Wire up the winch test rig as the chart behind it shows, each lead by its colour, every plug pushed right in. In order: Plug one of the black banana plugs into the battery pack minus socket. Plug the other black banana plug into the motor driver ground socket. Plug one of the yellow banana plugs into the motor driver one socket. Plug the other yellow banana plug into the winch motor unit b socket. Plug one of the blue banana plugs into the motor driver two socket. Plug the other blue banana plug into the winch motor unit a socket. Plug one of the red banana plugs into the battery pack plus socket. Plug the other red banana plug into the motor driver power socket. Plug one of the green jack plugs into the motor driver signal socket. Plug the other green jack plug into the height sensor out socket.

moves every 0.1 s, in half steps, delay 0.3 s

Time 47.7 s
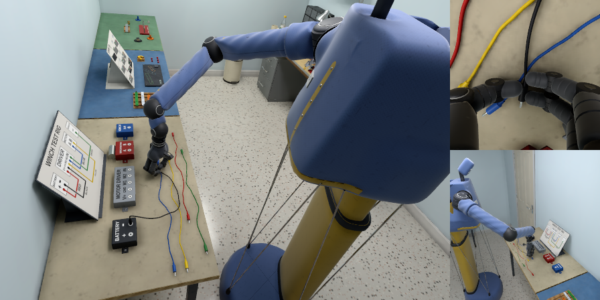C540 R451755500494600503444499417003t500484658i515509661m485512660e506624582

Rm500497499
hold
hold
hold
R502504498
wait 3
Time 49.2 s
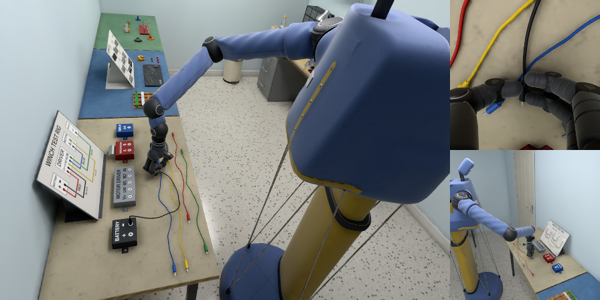C540 R451755500495600503444499417002t500485658i515508660m485511660e506623582

R502482498t500507497i500494497m500493497
hold
Rt500508496i500493496m500492496
R502498498
R502494498t500509494i500492495m500491495
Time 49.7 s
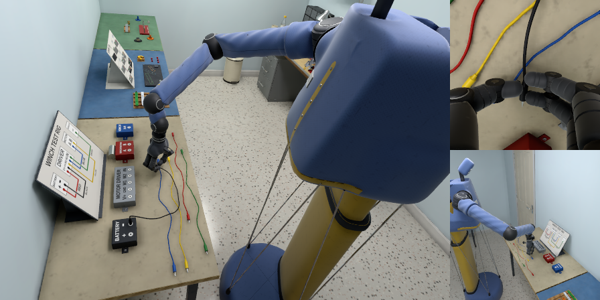C540 R451748500494600503444499417002t500485659i515508660m485512661e505621584

R502472498498502500500
R502448498490506501500t500510494m500490495
R502438498470520500500e550482569
R502442498450532499500t500511493i500491494m500489494e588496599
R502448494438540498500e611512605
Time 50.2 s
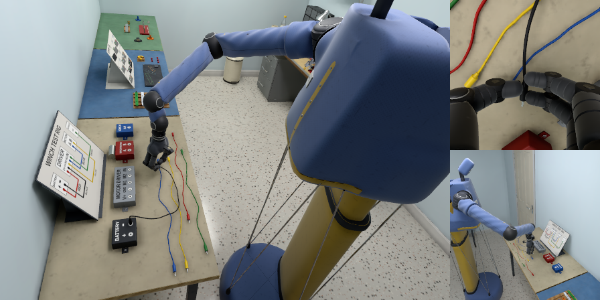C540 R451743500494600500443497418002t500486659i515508661m485512661e507619586

R501454486434544498500e620526595
R498460476434546498500t500512493i500490494m500488493e619534579
R498464470434548496500e616540565
R500472466436548496500t500513492i500489493m500487493e609548549
R500478462436548496500e598548536
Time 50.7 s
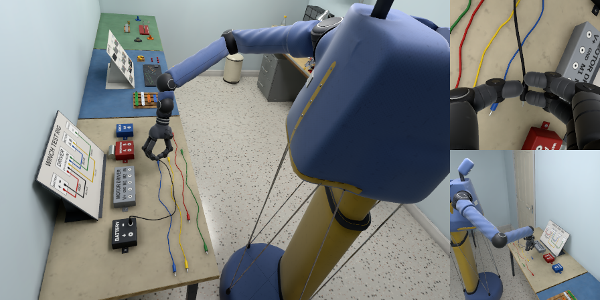C540 R450731495487588455419465454002t500486658i515508661m485512661e532621609

R501486460440548498500t500514491m500486492e590552524
R501490460444548498500
R501494458446548499500t500515491i500487492
R501496456446548499500
R499500454448550499500t500516490m500485491
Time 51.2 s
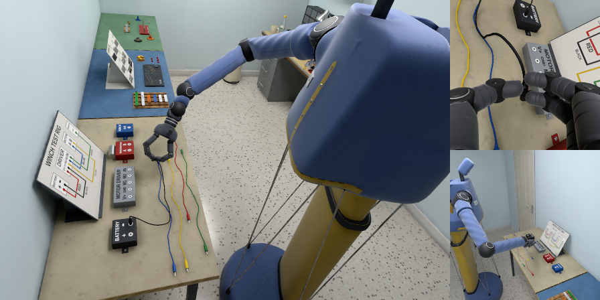C540 R449725485464558427409459512002t500486658i515508661m485512661e555634616

R495502452450552501500
R493504452452554501500e564612438
R489508453454556503500e561622418
R485512453456558505500e557632394
R475522450464550504500
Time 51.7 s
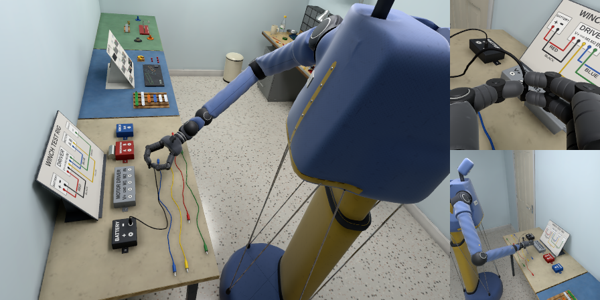C540 R447724473433527431426478563002t500486659i515508661m485512661e572658608

R454532443476536504500
R444538445488520503500
R451534459
R467524478
R485510489500502500500
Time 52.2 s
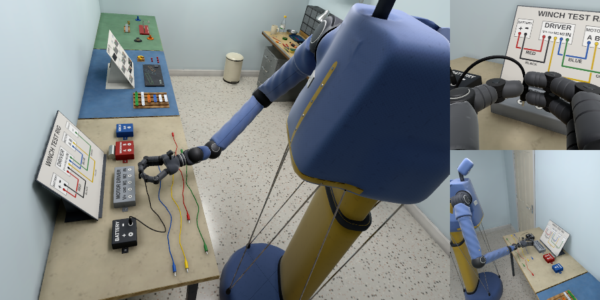C540 R436730461412510453452497588002t500486659i515508661m485512662e577684581

hold
hold
hold
R500500498
R498504496502502498500e492496501
